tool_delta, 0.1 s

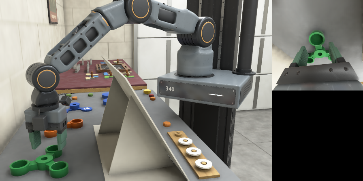R -245 312 632, -1 100 0, 100 1 -9, 63. Base. Camera 360, 0 25 97, 100 1 0

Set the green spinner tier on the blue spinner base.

R508502521 B500500500
